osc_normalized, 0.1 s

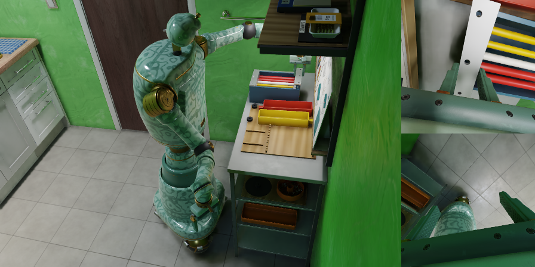R 322 -472 -3, 0 0 -100, -50 -86 0, 110. L 558 485 157, 0 -1 -100, -100 -7 0, 33. Base. Camera 712 -1288 1255, -31 69 -65, 94 33 -10

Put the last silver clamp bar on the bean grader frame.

[0.000, 0.000, 0.000, 0.000, 0.000, 0.000, -1.00, -0.006, 0.001, -0.015, 0.000, 0.000, 0.000, 0.54, 0.000, 0.000, 0.000]
